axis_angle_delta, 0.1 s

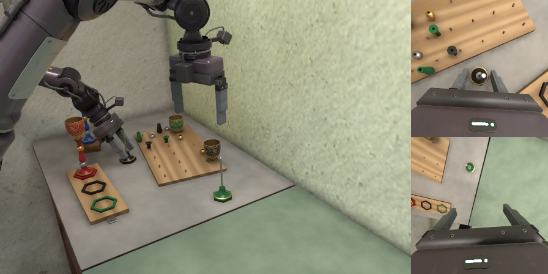R 527 -263 1111, 0 0 -100, 0 -100 0, 110. L 629 166 857, 27 -44 -86, -85 -52 0, 51. Base. Camera -41 -788 1406, 68 61 -42, 65 -76 -6

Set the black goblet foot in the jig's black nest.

right position: 0.0 0.0 0.0
left position: 0.0 0.0 0.0; rotation: 0.40 -0.92 0.03 0.1; gripper: 1.1
base: 0.0 0.0 0.0
